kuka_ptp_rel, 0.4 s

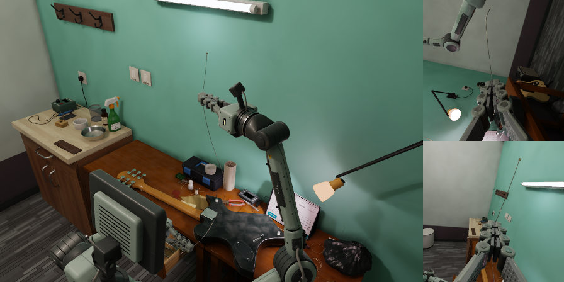R joints 117 31 -35 80 -66 67 5, 427 -30 1467, 26 97 0, 97 -26 0, 0. L joints 12 42 -18 132 -64 51 -117, 378 -5 895, 0 -100 0, -42 -1 -91, 0. Torso joints 235. Camera -167 -493 1788, 69 51 -52, 60 -80 3

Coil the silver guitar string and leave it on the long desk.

L: PTP_REL {A1 -0.14, A2 0.12, A3 0.20, A4 0.02, A5 0.21, A6 0.07, A7 -0.14}
L: GRIP(22.8)
